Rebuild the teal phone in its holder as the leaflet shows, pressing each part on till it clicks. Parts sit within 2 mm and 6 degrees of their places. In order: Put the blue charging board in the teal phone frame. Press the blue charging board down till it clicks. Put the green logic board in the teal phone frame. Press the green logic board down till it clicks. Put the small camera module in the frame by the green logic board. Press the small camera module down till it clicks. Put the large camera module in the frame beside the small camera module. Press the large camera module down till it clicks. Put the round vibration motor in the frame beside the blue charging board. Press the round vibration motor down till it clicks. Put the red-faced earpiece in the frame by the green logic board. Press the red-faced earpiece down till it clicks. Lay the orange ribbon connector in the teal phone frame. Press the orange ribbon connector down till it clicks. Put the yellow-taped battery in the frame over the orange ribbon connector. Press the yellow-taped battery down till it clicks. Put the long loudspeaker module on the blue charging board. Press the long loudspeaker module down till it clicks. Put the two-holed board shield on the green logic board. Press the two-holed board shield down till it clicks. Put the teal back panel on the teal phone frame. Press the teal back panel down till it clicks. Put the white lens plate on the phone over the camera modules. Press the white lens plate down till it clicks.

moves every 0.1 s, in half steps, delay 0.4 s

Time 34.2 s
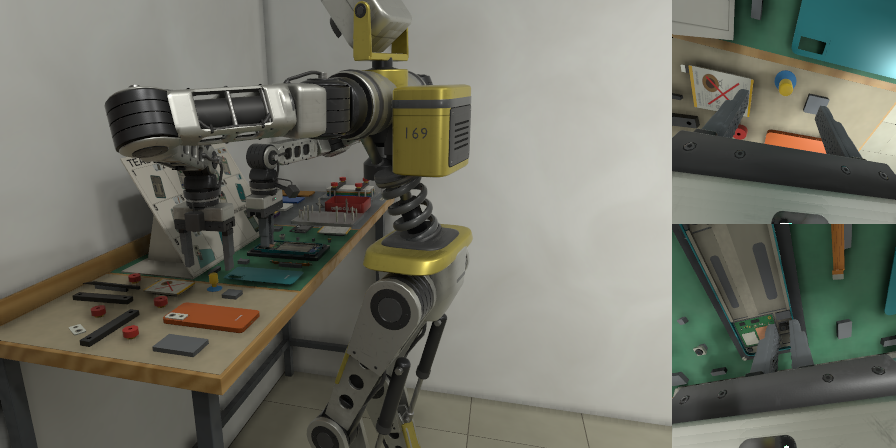C516 R455598556500600500471500404014e497540615 L434591498500600500596500470080e435513429

R500504500
R500512500
R500516500
R500516500
R501516498
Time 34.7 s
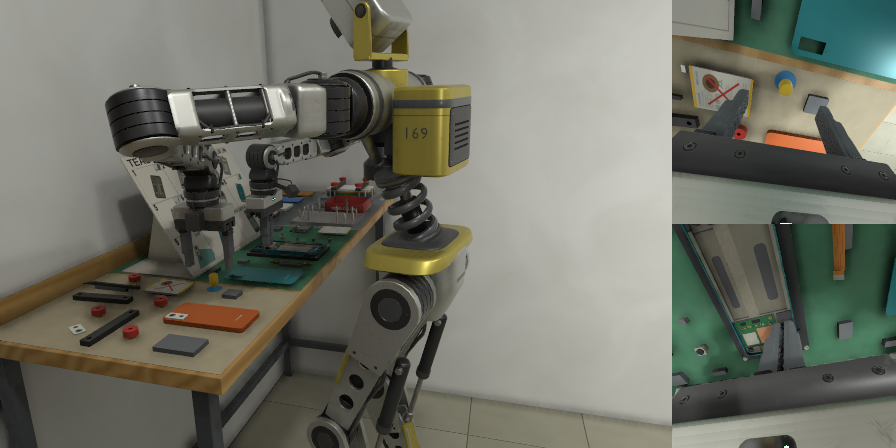C516 R455598556500600500471500404003e497540615 L434591498500600500596500470080e435513429

hold
hold
R500500500
R502482504498500499522
R505466519
R507460542
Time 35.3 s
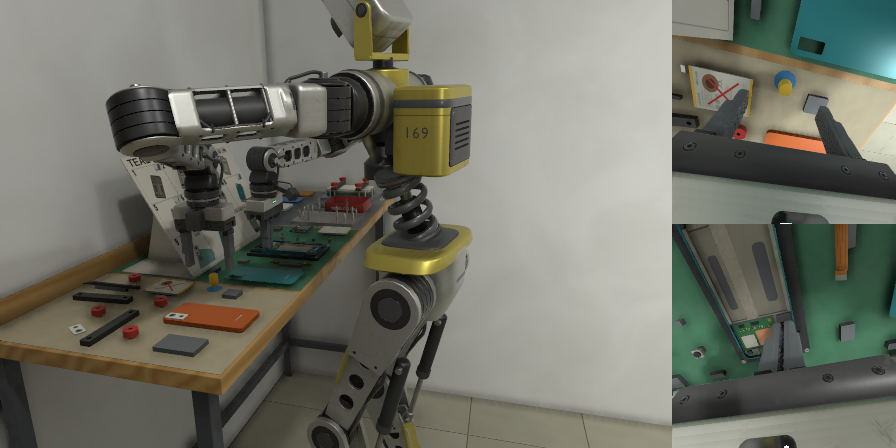C516 R455600556500600501471500404003e497541614 L434591498500600500596500470080e435513429

R511474570
R514492591
R516500599
R517502595
R512510568
